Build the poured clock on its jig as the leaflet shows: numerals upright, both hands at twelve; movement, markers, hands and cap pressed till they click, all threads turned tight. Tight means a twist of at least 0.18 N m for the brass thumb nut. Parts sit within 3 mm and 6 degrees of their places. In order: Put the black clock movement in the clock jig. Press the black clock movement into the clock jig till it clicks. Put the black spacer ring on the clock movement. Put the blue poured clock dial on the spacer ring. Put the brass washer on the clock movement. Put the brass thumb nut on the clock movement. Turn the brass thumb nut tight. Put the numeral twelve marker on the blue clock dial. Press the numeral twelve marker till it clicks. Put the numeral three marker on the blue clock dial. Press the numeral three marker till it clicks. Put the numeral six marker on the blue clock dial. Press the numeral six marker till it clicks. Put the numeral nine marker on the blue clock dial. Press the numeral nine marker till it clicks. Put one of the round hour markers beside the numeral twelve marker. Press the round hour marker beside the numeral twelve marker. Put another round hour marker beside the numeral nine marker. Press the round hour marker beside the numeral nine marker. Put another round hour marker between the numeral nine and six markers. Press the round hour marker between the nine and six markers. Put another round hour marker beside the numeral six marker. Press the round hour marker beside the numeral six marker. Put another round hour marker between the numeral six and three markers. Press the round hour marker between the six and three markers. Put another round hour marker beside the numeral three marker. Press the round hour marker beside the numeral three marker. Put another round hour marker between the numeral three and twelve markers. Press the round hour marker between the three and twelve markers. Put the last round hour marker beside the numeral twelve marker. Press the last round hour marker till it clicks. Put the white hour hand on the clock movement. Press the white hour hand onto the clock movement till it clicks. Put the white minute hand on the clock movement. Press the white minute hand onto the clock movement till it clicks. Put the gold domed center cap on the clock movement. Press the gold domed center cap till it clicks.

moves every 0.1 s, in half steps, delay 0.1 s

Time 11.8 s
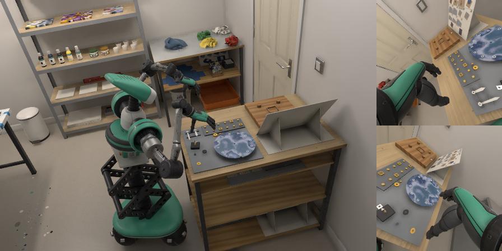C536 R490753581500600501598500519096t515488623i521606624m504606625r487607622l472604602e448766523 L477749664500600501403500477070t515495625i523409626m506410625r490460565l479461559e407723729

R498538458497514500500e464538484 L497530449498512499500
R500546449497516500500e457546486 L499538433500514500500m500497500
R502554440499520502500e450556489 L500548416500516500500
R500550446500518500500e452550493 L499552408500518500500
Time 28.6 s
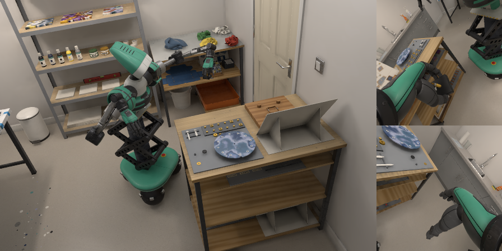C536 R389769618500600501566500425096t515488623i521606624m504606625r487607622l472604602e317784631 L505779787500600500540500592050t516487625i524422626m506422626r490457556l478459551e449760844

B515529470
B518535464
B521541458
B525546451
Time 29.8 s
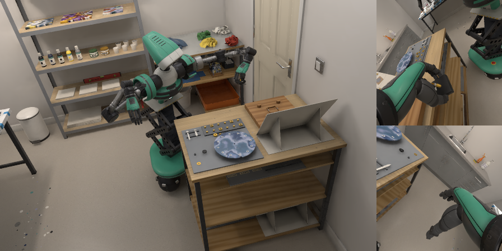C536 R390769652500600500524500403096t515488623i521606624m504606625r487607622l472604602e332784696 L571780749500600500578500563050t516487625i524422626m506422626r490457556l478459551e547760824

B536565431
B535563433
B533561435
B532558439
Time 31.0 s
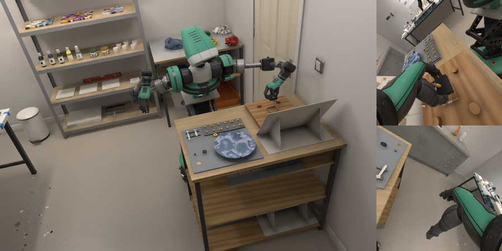C536 R404769679500600500481500402096t515488623i521606624m504606625r487607622l472604602e369784743 L609780689500600500597500524050t516487625i524422626m506422626r490457556l478459551e618760769

B504508491
hold
hold
hold
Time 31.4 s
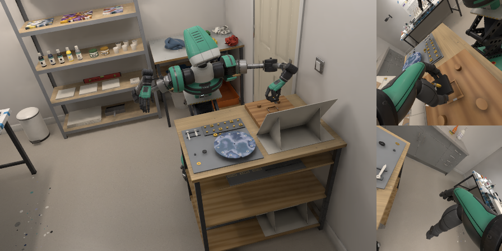C536 R405769680500600500479500402096t515488623i521606624m504606625r487607622l472604602e372784746 L610780686500600500598500522050t516487625i524422626m506422625r490457556l478459551e622760764

hold
hold
L503518490500502500500
L503536481500504500500
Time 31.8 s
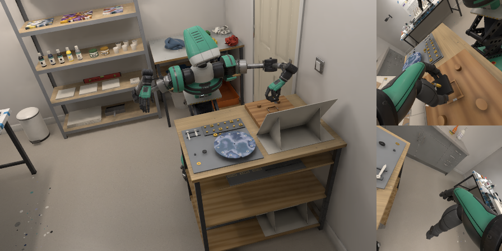C536 R405769680500600500479500402096t515488623i521606624m504606625r487607622l472604602e372784746 L610780686500600500598500522050t516487625i524422626m506422625r490457556l478459551e622760764

L503556484
L502564492
L501554498
L500536500
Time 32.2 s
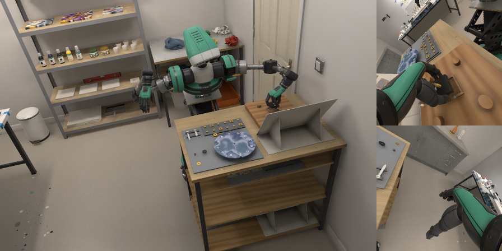C536 R405769680500600500479500402096t515488623i521606624m504606625r487607622l472604602e372784746 L610792683500600501598500520050t516487625i524422626m506422625r490457556l478459551e622763763

L500520500
L500510500t501473494i498515497l500499500
hold
hold
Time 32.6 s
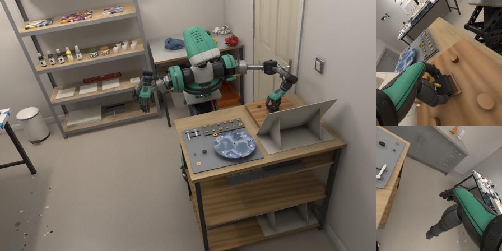C536 R405769680500600500479500402096t515488623i521606624m504606625r487607622l472604602e372784746 L610796683500600500598500520050t515487625i523422625m506422625r490457556l478458551e622764764

Lm501513497
hold
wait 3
L499500502
L499502506500498500500
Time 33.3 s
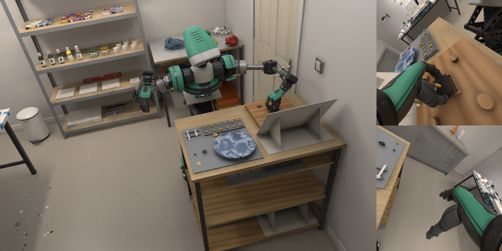C536 R405769680500600500479500402096t515488623i521606624m504606625r487607622l472604602e372784746 L610796683500600500598500520050t515488624i524423625m507422625r490457556l478458551e622764764

L500504509500496500500
L500504509500496500500
L499504506
L498502504500498500500
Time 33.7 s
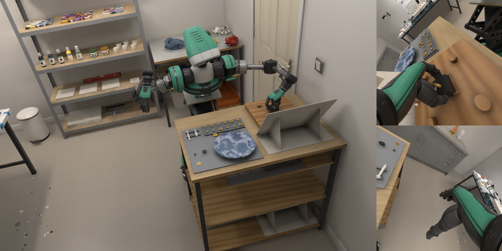C536 R405769680500600500479500402096t515488623i521606624m504606625r487607622l472604602e372784746 L610797684500600500598500522050t515488624i524423625m507422625r490457556l478458551e622764766

hold
L500502500
hold
L500504500t503473495m499513497
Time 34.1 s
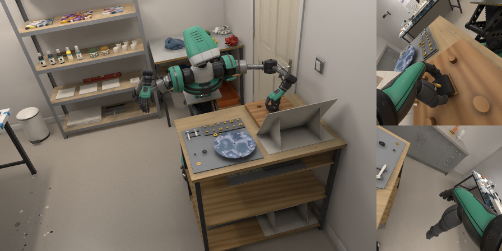C536 R405769680500600500479500402096t515488623i521606624m504606625r487607622l472604602e372784746 L610798685500600500597500523050t515488624i524423625m507422625r490457556l478458551e622764767

L500504500
L500506500
L500506500
L500498500
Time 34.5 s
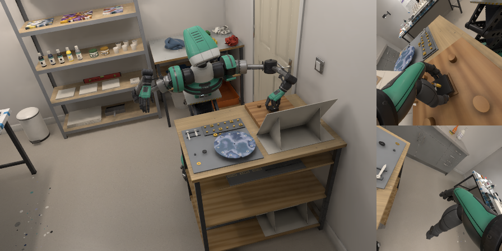C536 R405769680500600500479500402096t515488623i521606624m504606625r487607622l472604602e372784746 L610798684500600500597500523050t516488624i523423625m507422625r490457556l478458551e622764767

hold
hold
hold
hold
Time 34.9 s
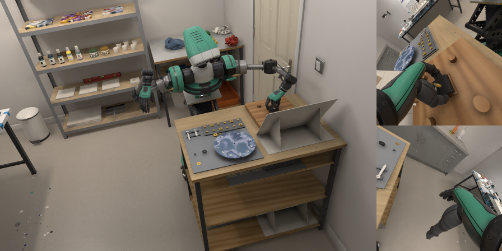C536 R405769680500600500479500402096t515488623i521606624m504606625r487607622l472604602e372784746 L610798684500600500597500523050t516488624i523423625m507422625r490457556l478458551e622764767

hold
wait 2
L499502502
hold
hold
